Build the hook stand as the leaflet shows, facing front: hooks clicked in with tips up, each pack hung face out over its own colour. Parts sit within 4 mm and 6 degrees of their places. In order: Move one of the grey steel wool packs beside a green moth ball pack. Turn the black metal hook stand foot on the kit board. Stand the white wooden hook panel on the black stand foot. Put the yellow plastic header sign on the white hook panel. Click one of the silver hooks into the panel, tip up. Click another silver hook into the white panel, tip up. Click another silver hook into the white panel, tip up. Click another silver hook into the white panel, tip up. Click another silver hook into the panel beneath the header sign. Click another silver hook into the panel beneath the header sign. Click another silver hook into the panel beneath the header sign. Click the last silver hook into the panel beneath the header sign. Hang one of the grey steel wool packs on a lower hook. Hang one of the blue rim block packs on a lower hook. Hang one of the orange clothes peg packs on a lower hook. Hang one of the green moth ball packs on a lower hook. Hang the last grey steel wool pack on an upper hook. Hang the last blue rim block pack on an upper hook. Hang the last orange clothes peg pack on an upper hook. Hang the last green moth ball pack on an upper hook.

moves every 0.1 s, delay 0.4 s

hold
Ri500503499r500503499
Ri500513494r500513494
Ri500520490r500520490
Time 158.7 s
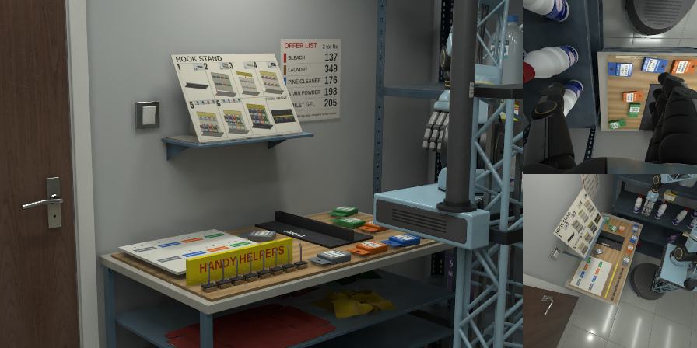C509 R658576876500600500420500440152t500408676i530590678m500590678r470590678e656445778

Ri500527483r500527483
Ri500521485r500521485
Ri500513489r500513489
Ri500507494r500507494
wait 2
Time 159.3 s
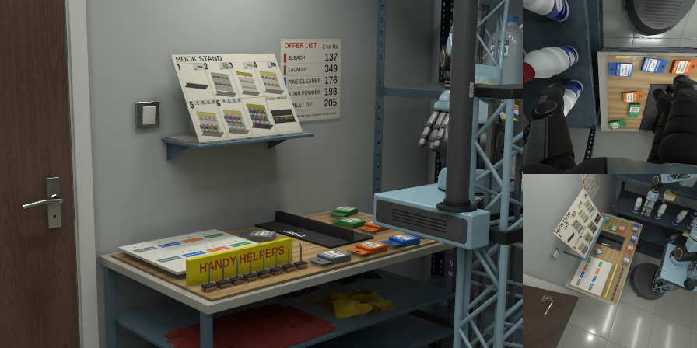C509 R658576876500600500420500440152t500407676i530615665m500590678r470615665e656445778

R491504499501504502500t500504500m500497500
R476511497503510506500t500507500m500493500
R459519494503518509500t500510500m500490500
R449524492502527511500t500510499m500490499
R443527493500531512500t500510499m500490499
R442527493498530512500t500508500m500490500
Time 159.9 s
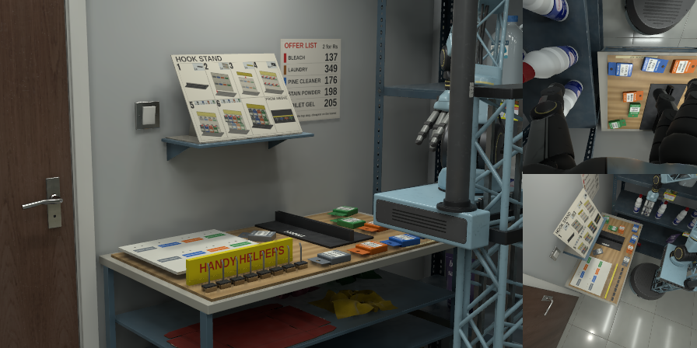C509 R657576876499600500419499441152t500408676i530625657m500589678r470625657e656445778

R442527493496527511500t500506500m500490500
R441527492495525510500t500506500m500490500
R440528493495524509500t500507500m500489500
R441528493494524509500t500508500m500489500
R441528493493523509500t500508500m500489500
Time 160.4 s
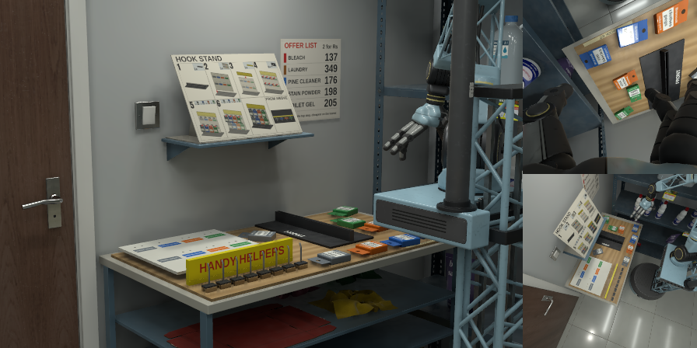C509 R632588873483598506403485481126t500423676i530625657m500573678r470625657e652446780

R441527493493523508500t500508500m500495500
R440527493492525507500t500509499m500496500
R439527492492526507500t500509499
R441527492491528507500t500505500m500499500
R442527492490531506500t500508500i500497503m500481498r500497503
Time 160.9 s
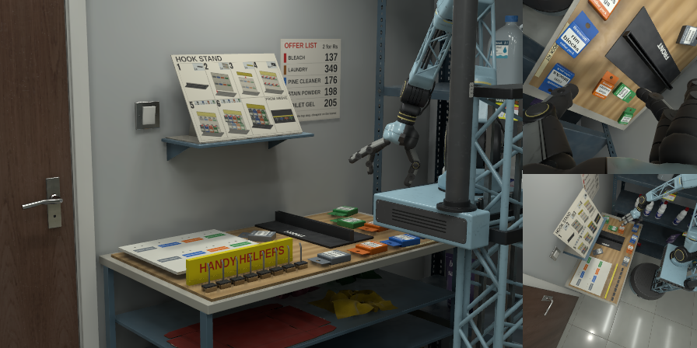C509 R606600870473596506406472521103t500432676i530625657m500558678r470625657e645450790

R448523493490529504500t500499500i500500501m500499500r500500501
R456520494491523502500t500501500
R471512496494514501500t500503500m500503501
R487505499t500503500m500503500
Ri500501499m500502500r500501499
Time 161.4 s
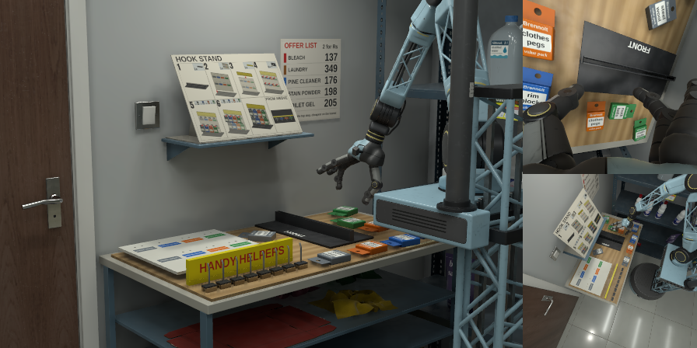C509 R574615866464593506433470568083t500443676i530624657m500549678r470624657e632457802

R501500500
hold
Ri500502498r500502498
hold
R500497500
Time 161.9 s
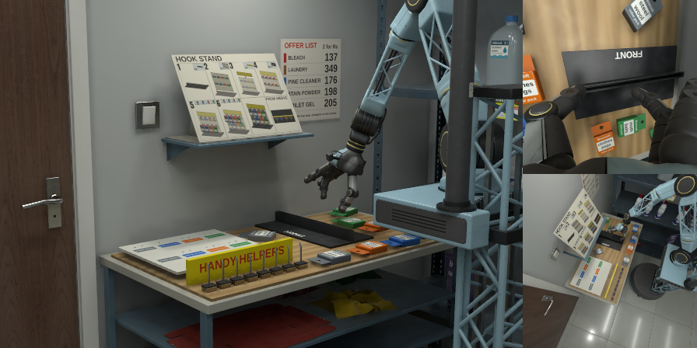C509 R561620864464593506451476584081t500446676i530623658m500550678r470623658e622460806

R500490500e498490498
R500481500e498481498
R500474500e499475498
R500474500e500475498
R500477500e500477500
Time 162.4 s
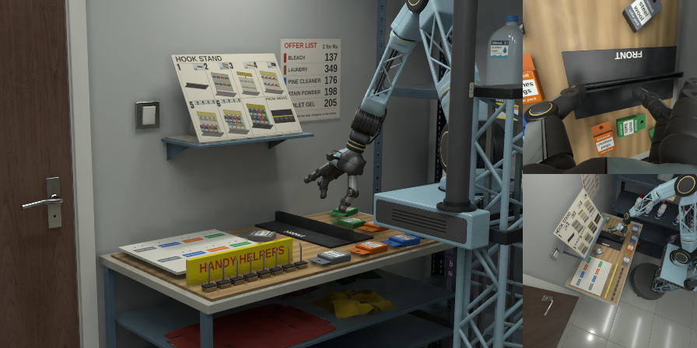C509 R561620864464593506451476584082t500446676i530623659m500551678r470623659e622460806

R500484500e500482504
Re500491504
hold
hold
hold
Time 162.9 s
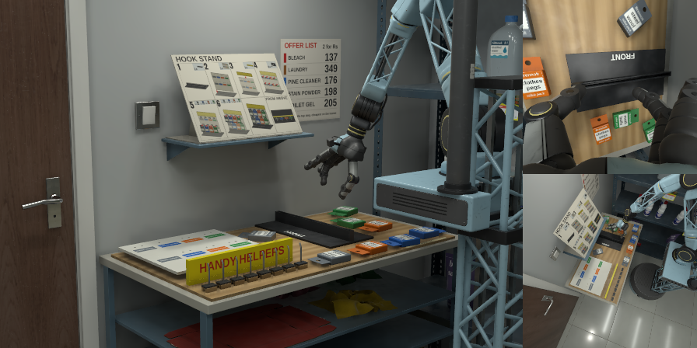C509 R561608864464593506451475584082t500446676i530623659m500551678r470623659e622449804

hold
R486507499499504499500
R471515498497510498500
R455523496492522500500
R450526496489534502500
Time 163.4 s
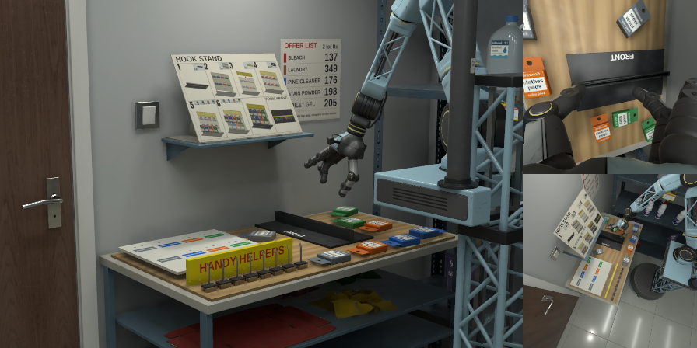C509 R561607864464593506451476584082t500446676i530623659m500551678r470623659e622447805

R447529496488541503500
R443531496488541503500
R440532496489540504500
R442531496490540504500
R445530496492538504500
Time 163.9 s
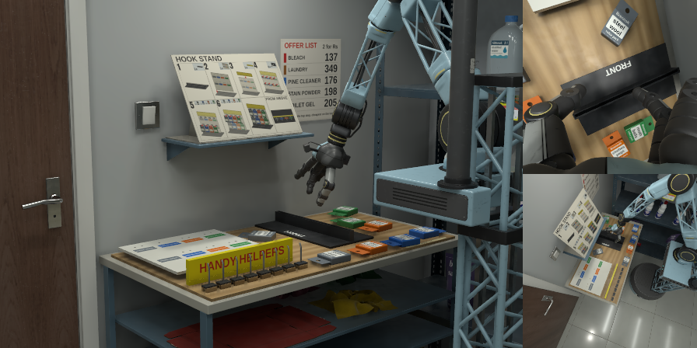C509 R544617863466594507483487598082t500446676i530623659m500551678r470623659e607453808

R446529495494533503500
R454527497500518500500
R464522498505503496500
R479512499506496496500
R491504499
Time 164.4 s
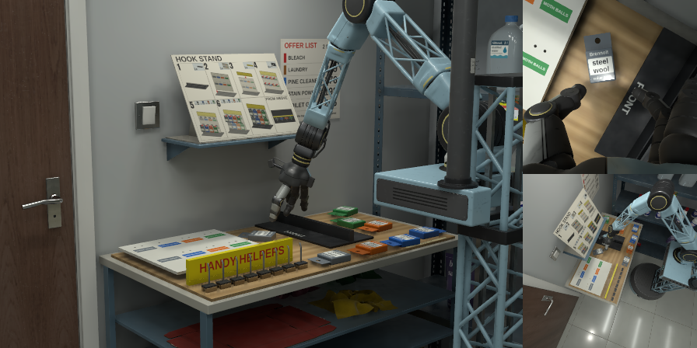C509 R518631862467594512544504590082t500446676i530623659m500551678r470623659e578466808

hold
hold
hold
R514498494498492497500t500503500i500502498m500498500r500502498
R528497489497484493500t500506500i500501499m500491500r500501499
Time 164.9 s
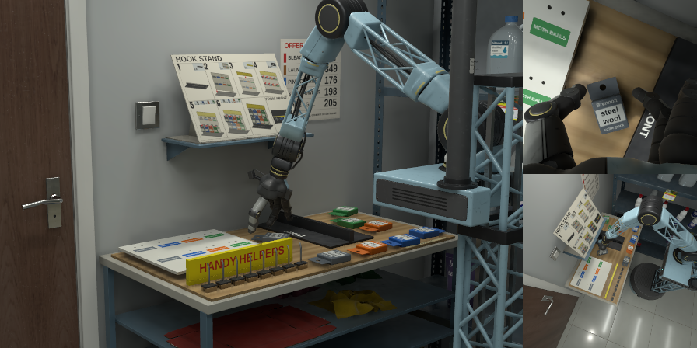C509 R503640861472594519555500584082t500446676i530623659m500551678r470623659e559476800

R534500487496477491500t500501500i500502498m500499500r500502498
R528504488497477491500t500504500m500494500e497500497
R518505493498484494500t500499500i500504496m500503500r500504496e495502498
Re495502497
R502500499499499499500t500499500m500503500
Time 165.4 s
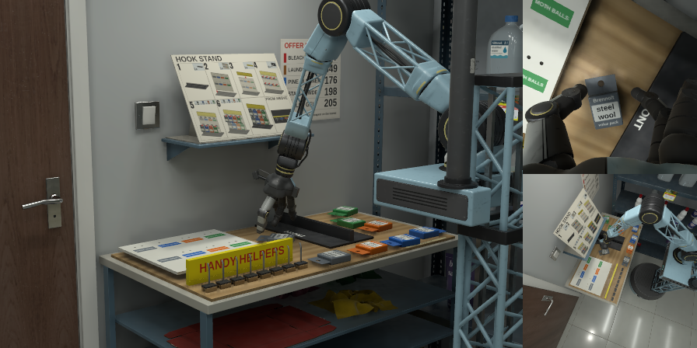C509 R510639858475596513543499590075t500449676i530622660m500547678r470622660e560474800

Ri500504496r500504496
hold
hold
R505500495499500496500r500503497
R510501491498499493500
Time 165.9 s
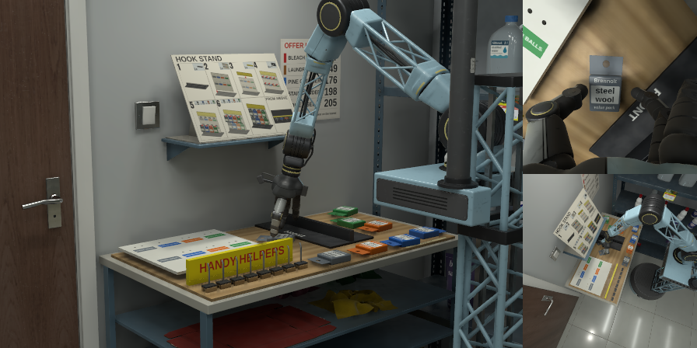C509 R516641855479598506525500597076t500449676i530622659m500548678r470622659e559474799

R508500491
R505500496r500503497
hold
hold
Rr500503497
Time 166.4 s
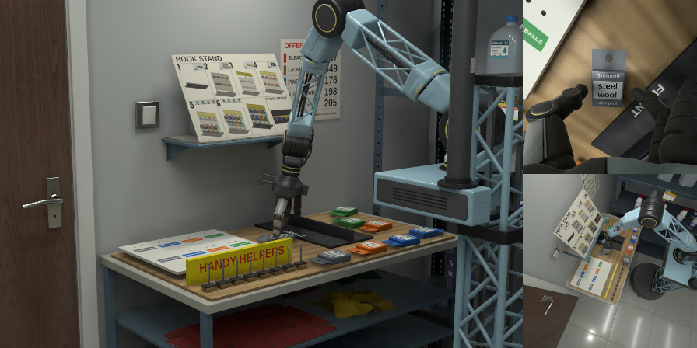C509 R519641853485599504525500597076t500449676i530622659m500548678r470621660e556474796

hold
R500501501
R498505500r500503497
R497511500t500502500i500503497m500498500r500505495
R497514500t500505500m500495500
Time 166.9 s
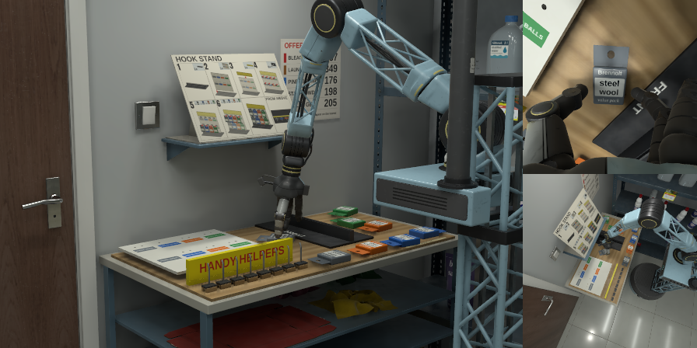C509 R519641852485599504525500597076t500449676i530622659m500548678r470620661e555474794

R498514500
R499509500t500505500i500503497m500495500
Rt500505500m500495500
Rt500505500m500495500
Rt500501500m500495500
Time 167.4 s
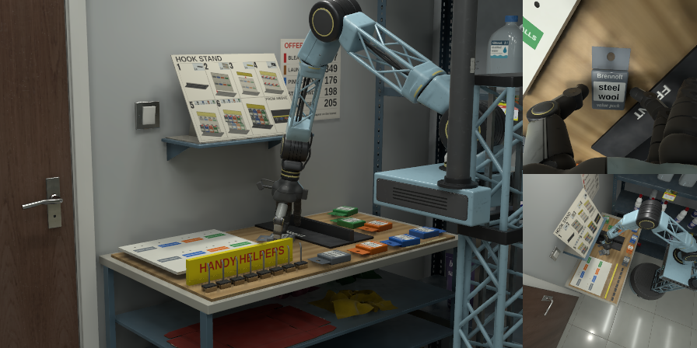C509 R518645853486599504525500597071t500451676i530621660m500546678r470619662e554477796

Rt500502499i500503497m500496499r500505496
Rt500504499i500499500m500494499r500501499
Ri500497502r500498501
Rt500505500i500497502m500494499r500496503
Rr500498502
Ri500502499
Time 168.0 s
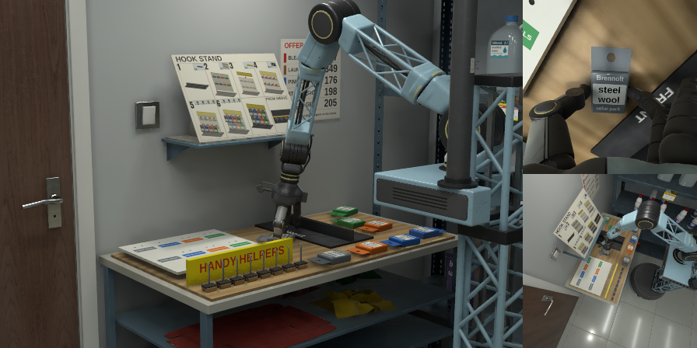C509 R518647853485599504525500597062t500455676i530620661m500541678r470620661e553479797

Rm500494499r500501499
R502492500501502501500
R506479500501506502500
R513468503504514505500t500504499m500494499r500497502
R521467507509526508500i500499500
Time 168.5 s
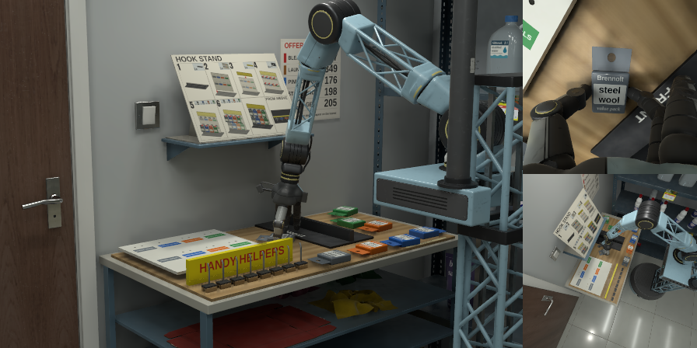C509 R518647853485599504525500597060t500457676i530612667m500540678r470614666e553479797

R528472512512534507500
R532476515513537505500i500497502m500494499r500497502
R529480517512537503500i500494504
R528485518510539504500
R525489518508541506500
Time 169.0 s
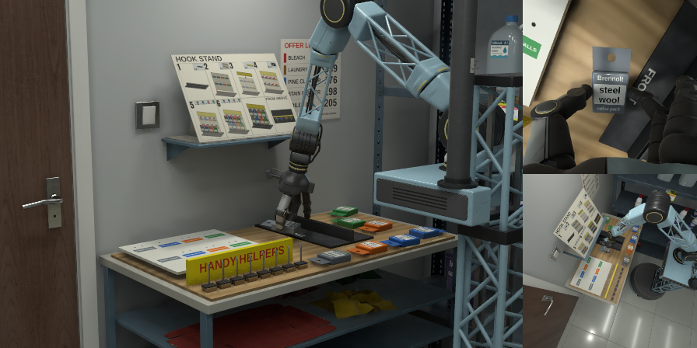C509 R524636855480597517549495587059t500458676i530613666m500540678r470611668e561468795

R524491518506543509500e487501486
R524492520505544511500e492502493
R527493523506544513500e501502503
R529494525506543514500e505502509
R529495526506539515500
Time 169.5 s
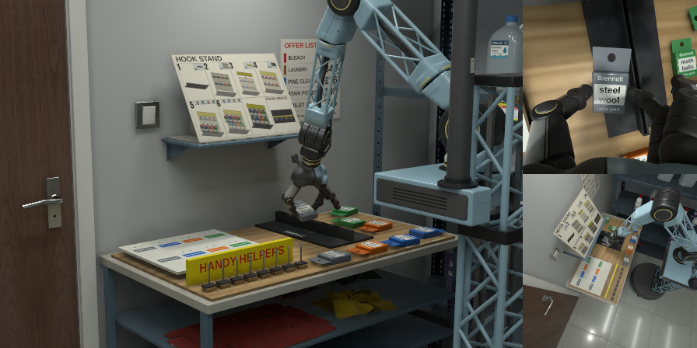C509 R539627864493590542593490536058t500458675i530607670m500539678r470609669e565460789

R530495528506536516500
R531497530506533516500
R532498532505531517500
R530500530503527517500e526501526
R528501528502522516500e529501526
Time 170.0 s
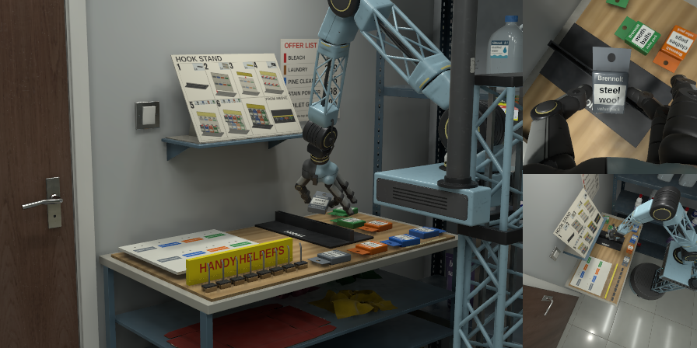C509 R553623876507586551592514464058t500458675i530607670m500539678r470609669e565461790

R525501526501517515500e535500527
R526502528499508512500
R528504532497500508500e543503531
R532507537494489503500e540508531
R533511542491478499500
